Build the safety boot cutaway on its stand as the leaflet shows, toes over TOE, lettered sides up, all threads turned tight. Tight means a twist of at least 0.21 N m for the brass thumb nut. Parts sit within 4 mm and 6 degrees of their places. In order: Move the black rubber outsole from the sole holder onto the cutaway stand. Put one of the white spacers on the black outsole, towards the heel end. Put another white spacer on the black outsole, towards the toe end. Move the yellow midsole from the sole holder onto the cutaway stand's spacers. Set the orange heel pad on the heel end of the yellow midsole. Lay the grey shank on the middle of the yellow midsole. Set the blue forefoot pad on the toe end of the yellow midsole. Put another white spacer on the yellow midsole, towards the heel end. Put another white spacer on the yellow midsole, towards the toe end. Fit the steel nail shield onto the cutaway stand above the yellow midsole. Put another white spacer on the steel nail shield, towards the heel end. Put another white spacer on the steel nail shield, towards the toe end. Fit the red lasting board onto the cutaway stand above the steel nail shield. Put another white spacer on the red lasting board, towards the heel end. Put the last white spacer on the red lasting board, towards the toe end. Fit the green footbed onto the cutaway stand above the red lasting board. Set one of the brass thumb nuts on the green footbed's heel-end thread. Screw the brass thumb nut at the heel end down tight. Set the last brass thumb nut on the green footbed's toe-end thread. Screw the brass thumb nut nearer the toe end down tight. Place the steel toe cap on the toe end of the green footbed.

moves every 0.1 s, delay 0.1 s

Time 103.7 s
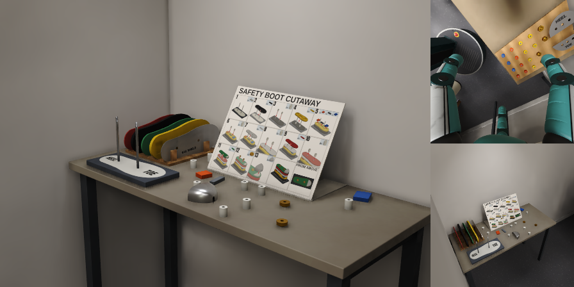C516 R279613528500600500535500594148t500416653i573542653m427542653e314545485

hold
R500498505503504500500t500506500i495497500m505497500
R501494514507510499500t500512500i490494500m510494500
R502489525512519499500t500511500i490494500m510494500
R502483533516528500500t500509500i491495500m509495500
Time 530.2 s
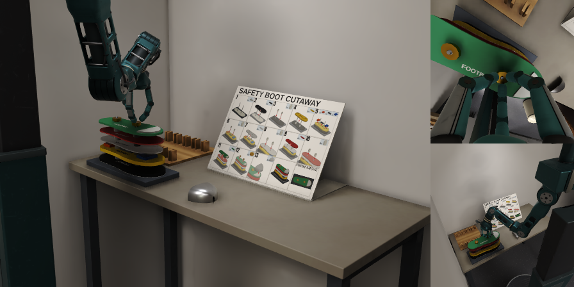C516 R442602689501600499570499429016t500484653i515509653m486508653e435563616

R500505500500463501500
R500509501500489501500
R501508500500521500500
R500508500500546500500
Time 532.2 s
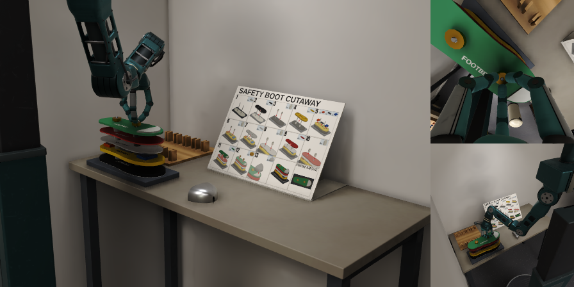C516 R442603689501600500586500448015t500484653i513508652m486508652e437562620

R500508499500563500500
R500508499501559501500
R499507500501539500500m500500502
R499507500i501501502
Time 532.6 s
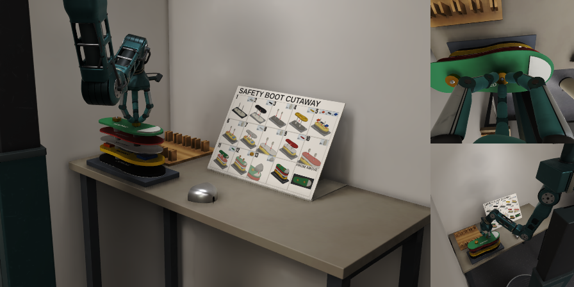C516 R442603689500600500519500402015t500484653i513508652m486508652e432565611

R500507500500504500500m500500502
hold
R500507500500497500500
R500503500500477500500
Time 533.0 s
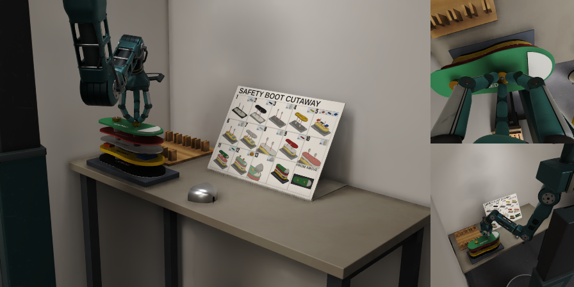C516 R442603689500600500505500400015t500484653i513508652m487508652e431565610

R500499500499455500500i501501501
R501498501500442500500
R501498502501439501500
R501498501501439501500m499500500
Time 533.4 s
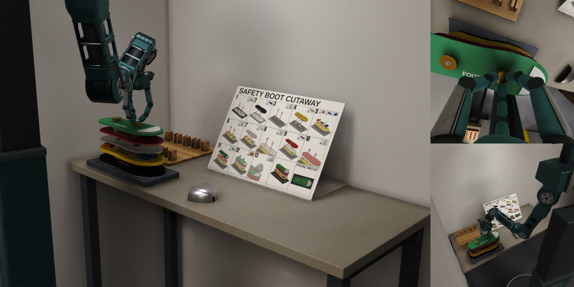C516 R442603689501600499563499422016t500484653i514508653m487508653e434564614

R500499500500444500500i500500499m500500499
R500505500500463500500
R500510501500489500500i499500499
R501508500500521500500
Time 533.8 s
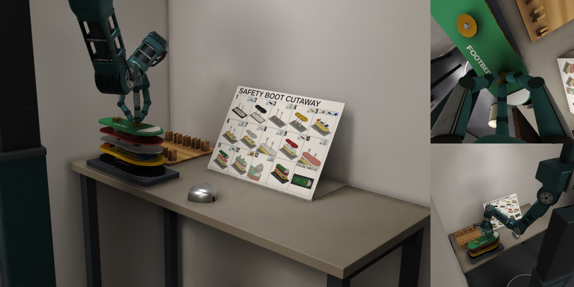C516 R442603689501600500597500474015t500484653i514508653m487508653e438560623

R501508500500546500500
R500508500500559500500i500500501
R500508500500563500500
R500508499500563500500
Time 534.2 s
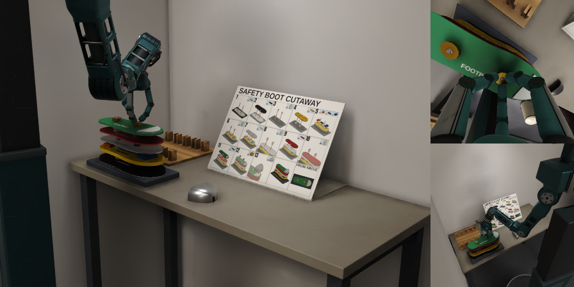C516 R442603689501600500565499424015t500484653i514508652m487508652e436563617

R500507500501555501500
R500502499501515501500m499500502
R500498499500471500500
R500497500500446500500
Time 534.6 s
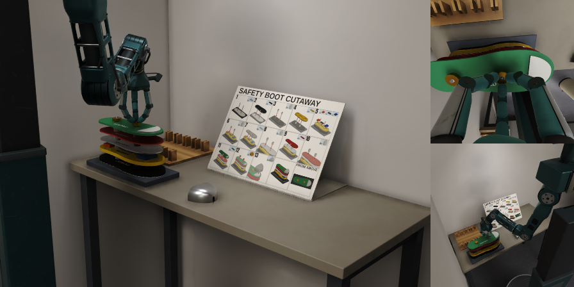C516 R442603689500600500526500404015t500484653i513508652m487508653e432565611

R501498502500440500500m500500499
R501499501501439500500
R500500501501443500500
R500504501500463501500
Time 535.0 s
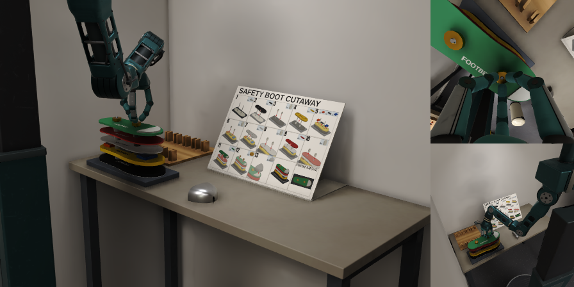C516 R442603689501600500584499446015t500484653i514508653m486508652e437562619

R500509501499489501500
R500508500500521500500
R500507499500546499500
R500507499500559500500m500500502
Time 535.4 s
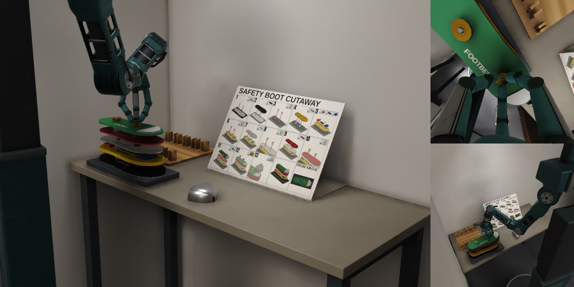C516 R442603689501600500590500457015t500484653i514508653m487508651e438560622

R500507500500562500500
R500507500500562500500
R500506500501555500500t500501500m499501503
R500502500501515500500t500501499m498501503
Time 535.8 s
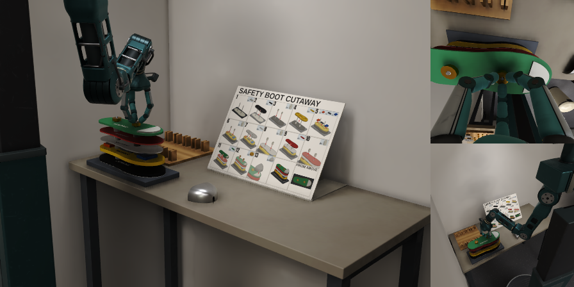C516 R442603689500600499528499404015t500484653i514508653m488507651e433564612

R500497500500471500500i499500499
R501497501500446500500m496502503
R501498502501440500500m496502502
R501499501501439500500m499500499
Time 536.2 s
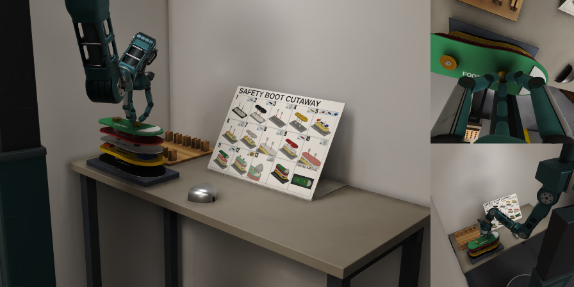C516 R442603689500600499562499422015t500485652i514508652m486508654e434564614

R500499500501443500500m501500498
R500504500500463501500i500500501
R500509501500489500500
R501509500500521500500
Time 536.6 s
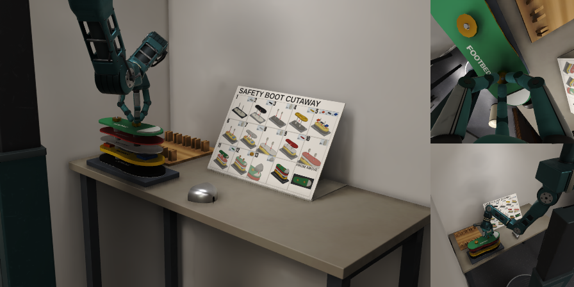C516 R442603689500600500597500475015t500485652i513508652m486508652e438560623

R500508500500546500500
R500508499499559500500
R500508499499562500500i502501501m501500501
R500508499500562500500
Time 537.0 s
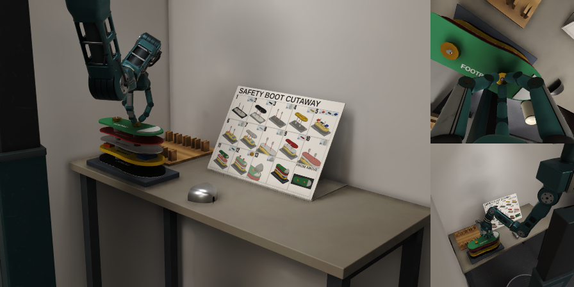C516 R442603689501600500573500431014t500485652i513507652m486508652e436563617

R500507499501555500500
R500502499501515500500m500500502
R500498499500471500500i502501502m500500502
R501497501500446500500
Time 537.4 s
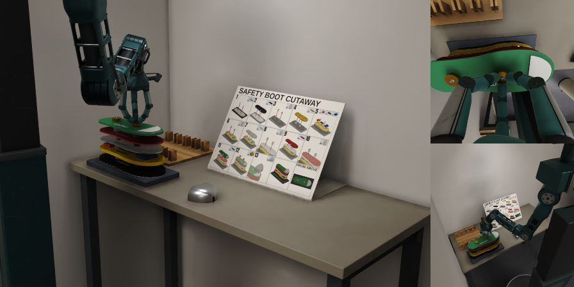C516 R442603689501600499526499404014t500485652i514508652m488507652e432565611

R501498502501440501500
R501499501500439501500i499500499m500500499
R500500500500443500500
R500504500500463500500
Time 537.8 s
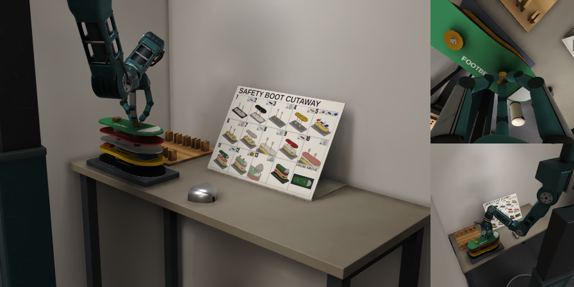C516 R442603689500600500584499446015t500485652i515509653m487508653e437562619

R500509500500489500500
R501508500500521500500
R501507500500546500500
R500507501500559500500i499499499m498501501
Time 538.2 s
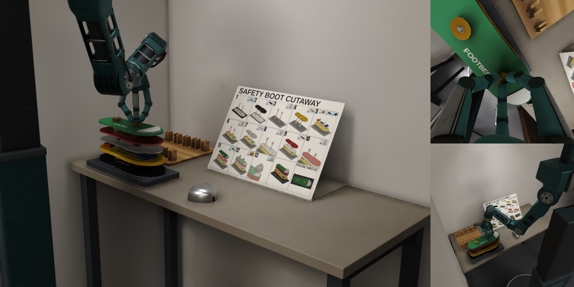C516 R442603689501600500590499457014t500485652i514508652m488507651e438560622

R500507501500562500500t500503499i495497498m502499500
R500507501501563500500t500506497i490495495m506496497
R500506501501555500500t500510496i486492493m511494495
R500501501501515500500
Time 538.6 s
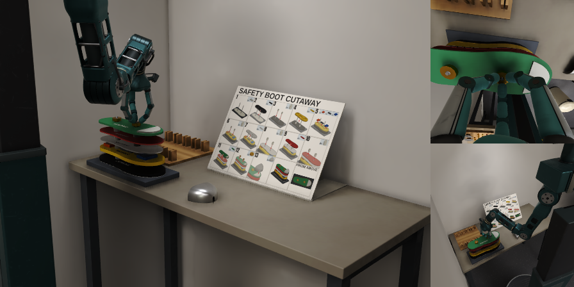C516 R442604689500600499528499404011t500485651i514508652m490506650e433564612

R500497500500471500500
R499496501500446500500t500508496i488493494m501500500
R498496500501440500500t500506497i493496496m496502502
R498496500501439500500t500503498i495497497m494504503
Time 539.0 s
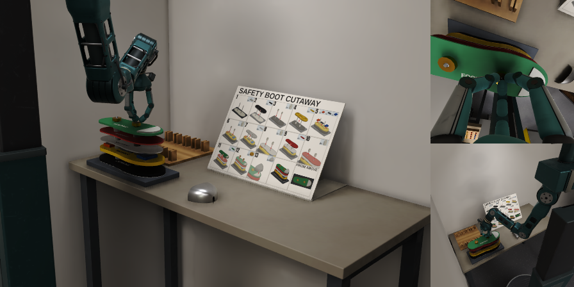C516 R442603689501600499562499422004t500486652i512507652m497502646e434564614

R499498499500443500500t500501500i497498499m494503504
R500504500500463501500t500495503i505503503m492505505
R501510501500489501500
R501509500500521500500t500497501
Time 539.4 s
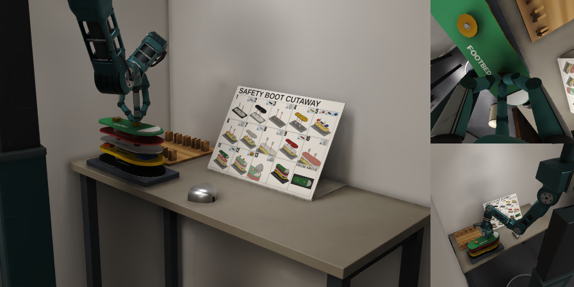C516 R442603689501600500596500474006t500487651i509505651m491505650e438560623

R501507500500546499500i505503502
R501507499499559500500t500499500m496502503
R501507499500562501500i506504503
R501507499500563500500i507504503m495503503
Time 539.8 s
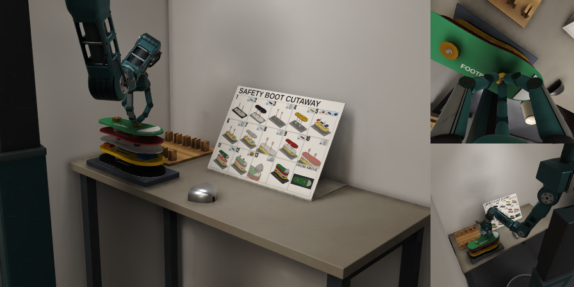C516 R442604689501600500573499432010t500484652i510506650m489506650e436563617

R500507499500559500500i507504504m494503504
R500507500501538500500i508505504m493504504
R500506500501516500500i509505504
Ri509505505m492505505
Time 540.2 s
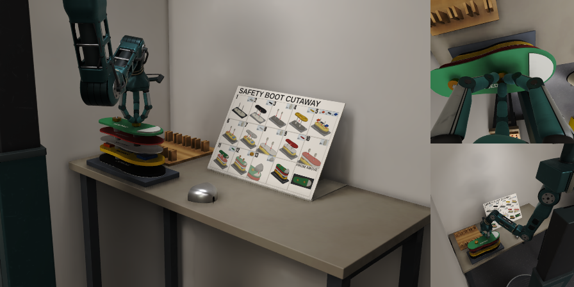C516 R442604689500600500508500400010t500484652i510506650m490506651e431565610

Ri510506505m491505505
R500506500500497500500i511506505m490506505
R500502499499477500500
R501497499499456499500i512507505m489506505
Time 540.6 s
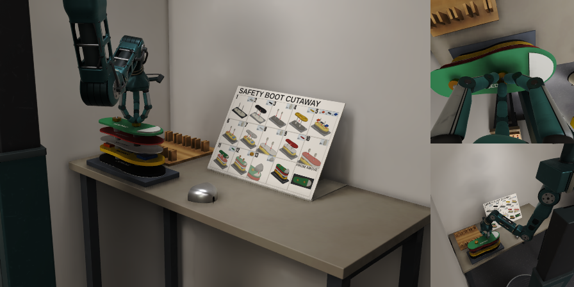C516 R442603689500600501510501400011t500484653i511507651m489506651e431565610

R501497500500443499500m490506505
R501499501500439500500i505503502m501499499
R501499501500439501500i495497498m506497497
R501500501500443501500i493496497
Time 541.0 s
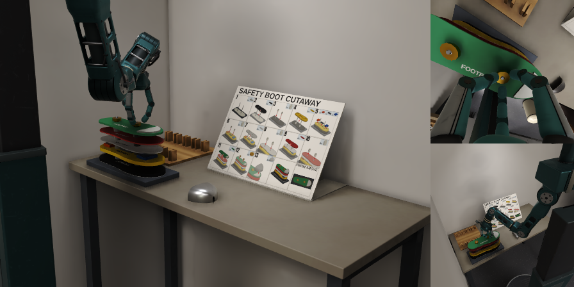C516 R442603689501600499578499437025t500484653i521512655m481511655e435563616

R500504501500463501500i493496497m504498498
R500509500500489500500
R500508500500521500500
R501507500500546500500
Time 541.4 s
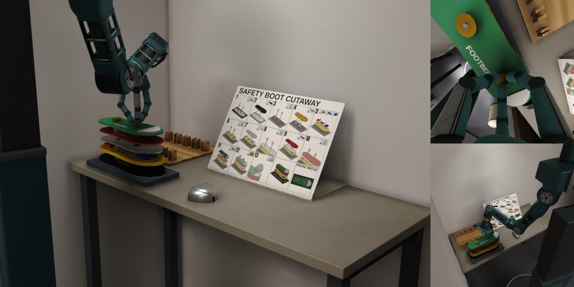C516 R442604689500600500597500475017t500484653i515509653m485509652e439560623

R500507500500559500500m502499501
R500507500500562500500t500501500
R500507500500562500500
R500506500501555500500i498499500
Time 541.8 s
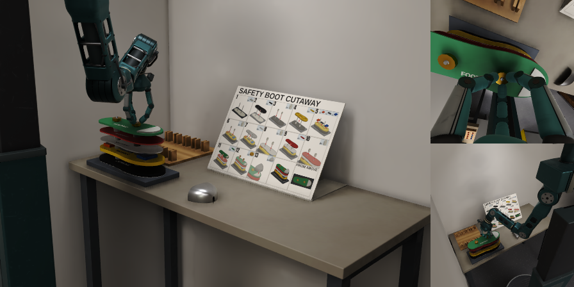C516 R442604689500600499548499412017t500483653i515508652m486508652e434564614

R500501501501515499500t500501499
R500497501501471499500
R501497501500446500500
R501497501501440500500
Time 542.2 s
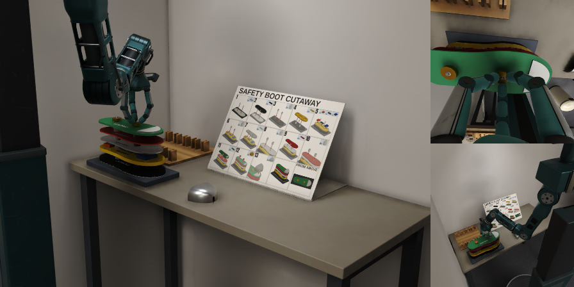C516 R442603689501600499545499411015t500484652i515508653m487508653e433565612

R500498501501439500500m499500500
R500500501500443500500
R500504501500463501500i501500500
R500509500500489501500
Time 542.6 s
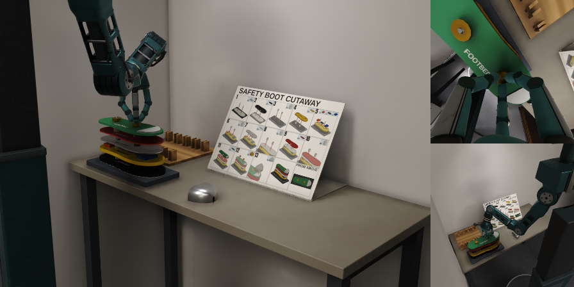C516 R442603689501600500596499471014t500484652i513508652m486508653e438561622

R500509500500521500500
R500509500499546500500
R500508500499560500500
R500508500500563500500
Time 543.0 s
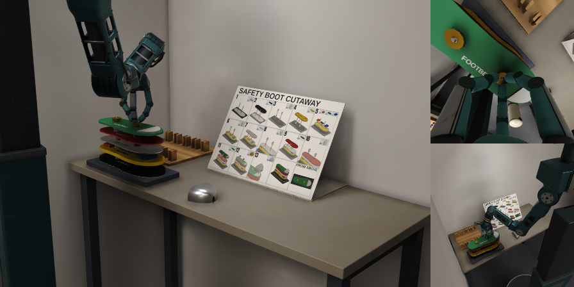C516 R442603689500600500586500449014t500485652i513508652m487508652e437562620

R500508499500562500500
R500507499501554500500
R500503500501515500500i502501502
R500498500500472500500m499501502
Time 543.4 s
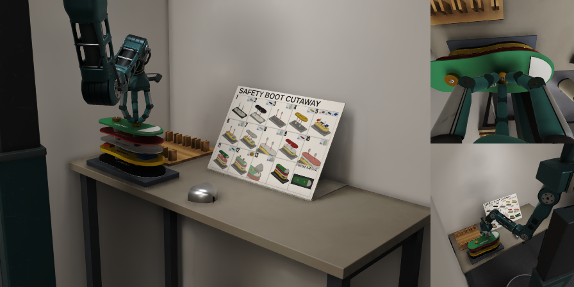C516 R442603689500600500516500401014t500485652i513508652m487508652e432565611

R501498500500446500500
R501498501501440500500
R500499501501439500500i500500499m500500499
R500500501500443500500
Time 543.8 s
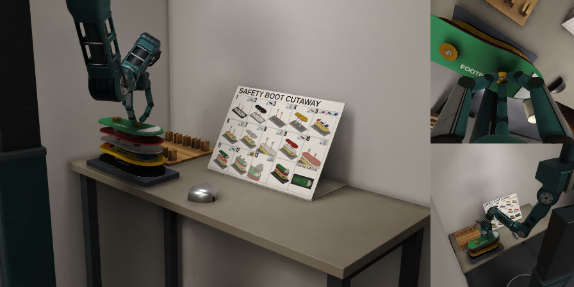C516 R442603689501600499570499429016t500485652i515508653m486508654e435563616

R500505500500463501500i499500499
R500509500500489501500
R501508500500521500500
R500508500500546499500
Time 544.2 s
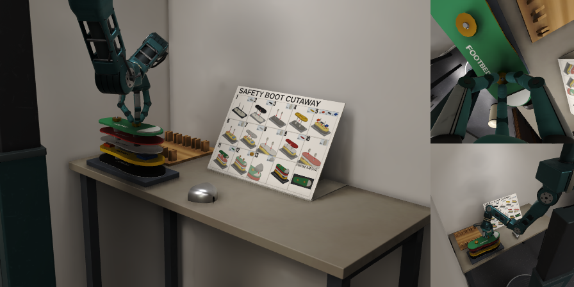C516 R442604689500600500596500472015t500485652i514508652m487508651e439560623

R499507501500559500500
R499507501500562500500t500500501m499501503
R500507501500562500500
R500506501501555500500
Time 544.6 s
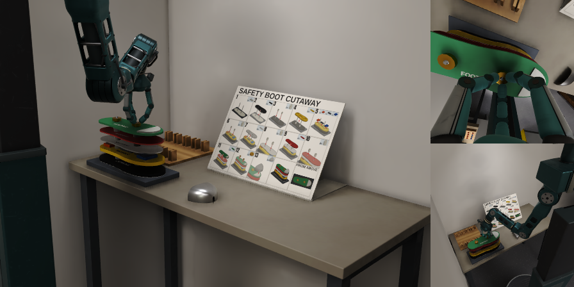C516 R442604689500600499548499412014t500485652i514508652m487507651e434564614

R500502501501515500500m498501503
R500498501501471499500t500499500
R501498501500446499500m496502503
R501498501501440500500
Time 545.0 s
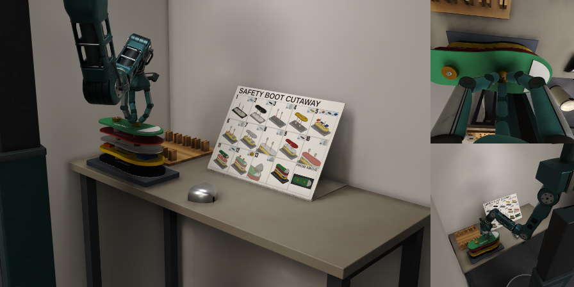C516 R442603689501600499545499411015t500484653i514508653m487507653e433565612

R501499501501439501500m499501500
R501499500501443501500t500501500m501500499
R500504500500463500500m501499498
R500509501500489500500
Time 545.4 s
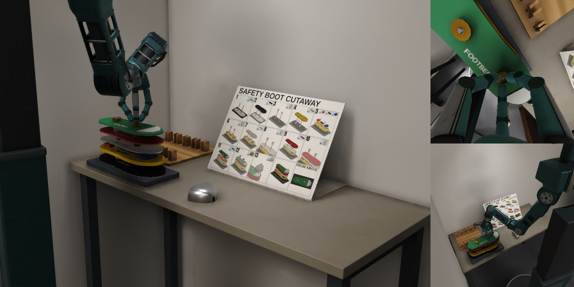C516 R442603689500600501596500471016t500484653i514508652m486508654e438561622

R500509500499521500500
R500508499499546500500
R499508499499559500500i501501502
R499508499500562500500m502499500
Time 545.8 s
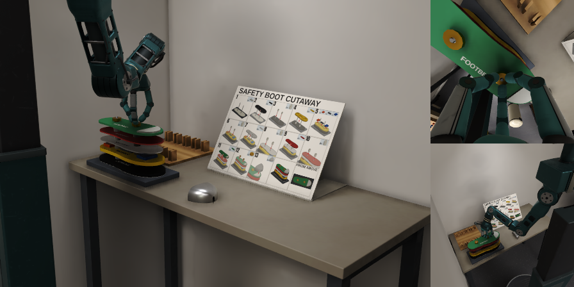C516 R442604689501600500580500440016t500485653i513508651m485509653e437562620

R499508499500562500500m503498500
R499507499500555501500t500499500
R499502500500515501500i502501503
R499498500500471500500m503498499
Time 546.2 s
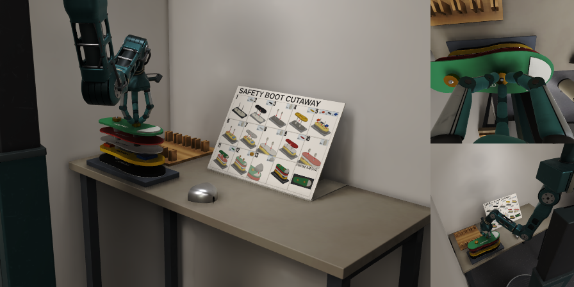C516 R442604689501600500521500402015t500484653i513508652m485509653e432565611

R500498500500446500500
R501499501501440501500m500500499
R501499501500439501500t500501500i500500499m499501500
R500500501500443501500
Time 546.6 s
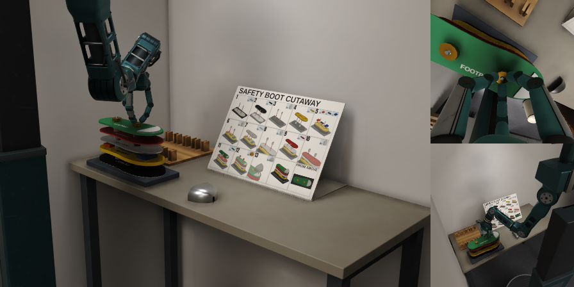C516 R442603689500600500578499437015t500484653i515509654m488507652e435563616

R499504501500463501500
R500509500500489500500i499500499
R500509500500521500500
R500509499500546500500
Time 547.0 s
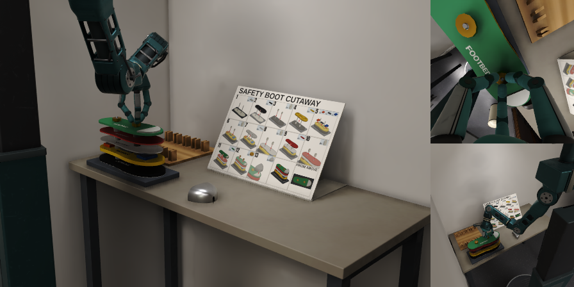C516 R442604689500600500596500472014t500485653i513508652m487508652e439560624

R500508499500559500500
R500508499500562500500
R500508499500563500500m499501502
R500508499500559501500i501500502
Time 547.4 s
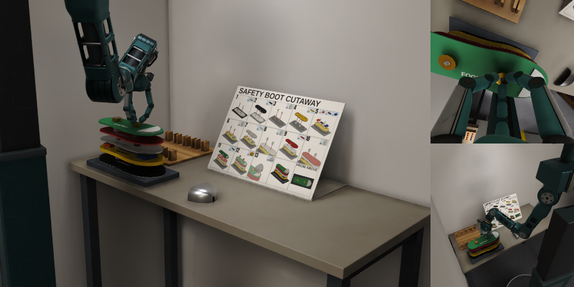C516 R442604689501600500548499412014t500485653i513508652m487508651e434564614

R499508500501539501500
hold
hold
Rm498501502
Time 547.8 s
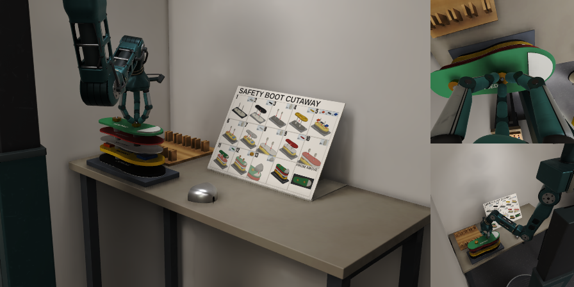C516 R442604689500600500505500400014t500485653i513508652m487507652e431565610

R499508500500497500500
R499503500499477500500i501501502
R500499500499456500500
R501498501500443500500m497502502
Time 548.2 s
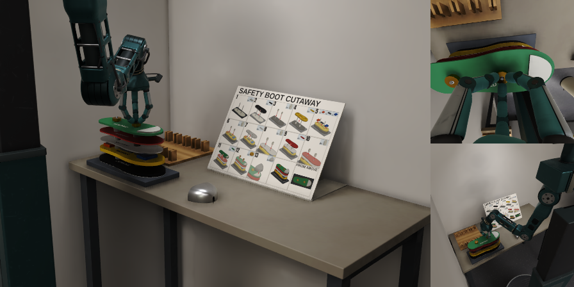C516 R442603689500600500517499401014t500485653i513508652m488507652e432565610

R501499501501439501500m499501500
R500499501501439501500m500500499
R500500501501443501500i500500499m501499499
R500505501500463500500
